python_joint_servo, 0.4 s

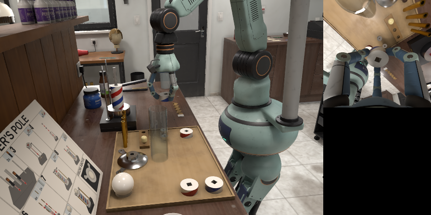R joints -23 5 116 -2 54 90, 365 153 193, 0 1 -100, 40 -92 -1, 44, tips 0 -28 146, 27 16 146, -26 16 146. Torso joints 314. Base. Camera 454 982 494, -8 -92 -39, -99 10 -3
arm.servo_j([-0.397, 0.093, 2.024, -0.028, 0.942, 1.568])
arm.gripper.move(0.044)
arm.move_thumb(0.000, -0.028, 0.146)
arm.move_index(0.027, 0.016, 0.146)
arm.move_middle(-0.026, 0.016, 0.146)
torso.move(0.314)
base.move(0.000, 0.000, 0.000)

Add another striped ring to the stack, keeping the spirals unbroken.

arm.servo_j([-0.197, 0.148, 1.809, -0.018, 1.102, 1.557])
arm.gripper.move(0.029)
arm.move_thumb(0.000, -0.015, 0.141)
arm.move_index(0.011, 0.006, 0.140)
arm.move_middle(-0.010, 0.005, 0.139)
